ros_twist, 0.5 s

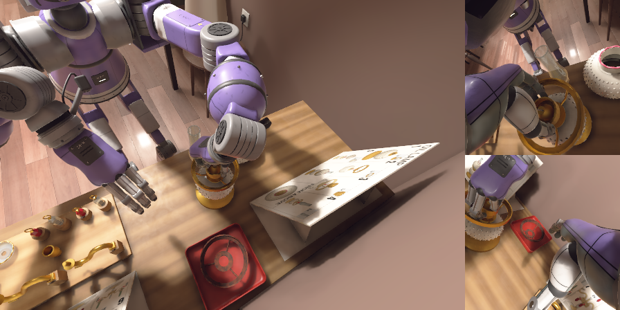R 499 -107 233, 0 0 -100, 97 24 0, 96, tips 15 -33 109, 22 127 109, 4 127 111, -12 128 107. L 565 83 166, 17 3 -99, 97 19 17, 43, tips 14 -16 125, 24 -74 125, 6 -75 126, -11 -43 56. Camera 778 -81 672, -36 38 -85, 65 76 7

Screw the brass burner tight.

right_twist: {linear: {x: 0.000, y: 0.000, z: 0.000}, angular: {x: 0.00, y: 0.00, z: 0.00}}
right_gripper: {position: 0.096}
right_thumb: {thumb_x: 0.000, thumb_y: 0.000, thumb_z: 0.000}
right_index: {index_x: 0.000, index_y: 0.000, index_z: 0.000}
right_middle: {middle_x: 0.000, middle_y: 0.000, middle_z: 0.000}
right_ring: {ring_x: 0.000, ring_y: 0.000, ring_z: 0.000}
left_twist: {linear: {x: 0.002, y: -0.001, z: 0.007}, angular: {x: 0.01, y: 0.00, z: 1.77}}
left_gripper: {position: 0.054}
left_thumb: {thumb_x: 0.000, thumb_y: 0.019, thumb_z: 0.001}
left_index: {index_x: 0.001, index_y: -0.020, index_z: 0.001}
left_middle: {middle_x: 0.000, middle_y: -0.017, middle_z: 0.000}
left_ring: {ring_x: 0.000, ring_y: 0.002, ring_z: 0.004}
